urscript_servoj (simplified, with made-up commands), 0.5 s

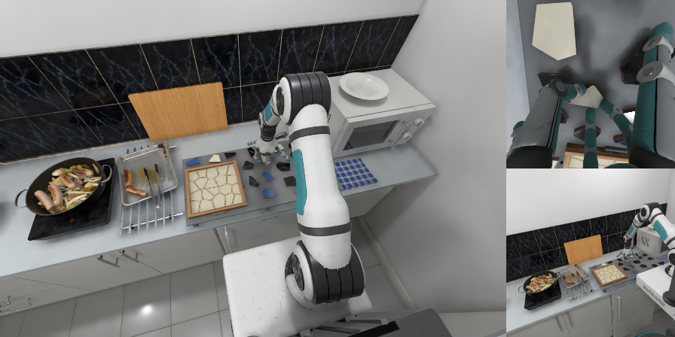R joints 5 50 92 0 38 -144, 635 -51 80, 0 0 -100, -75 66 0, 34, tips 0 -25 147, 110 -35 132, 14 20 147, -15 21 147, -113 -36 129. Torso joints 861. Base. Camera 15 169 898, 57 -14 -81, -24 -97 0
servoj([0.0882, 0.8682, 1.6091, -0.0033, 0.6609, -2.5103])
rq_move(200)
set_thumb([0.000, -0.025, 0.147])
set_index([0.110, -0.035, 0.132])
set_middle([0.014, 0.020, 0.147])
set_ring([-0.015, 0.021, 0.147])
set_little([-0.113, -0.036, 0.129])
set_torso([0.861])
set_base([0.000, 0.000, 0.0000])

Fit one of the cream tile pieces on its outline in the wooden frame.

servoj([0.0887, 0.8689, 1.6051, -0.0043, 0.6658, -2.5186])
rq_move(244)
set_thumb([0.000, -0.013, 0.144])
set_index([0.111, -0.036, 0.131])
set_middle([0.007, 0.010, 0.144])
set_ring([-0.007, 0.010, 0.145])
set_little([-0.109, -0.035, 0.132])
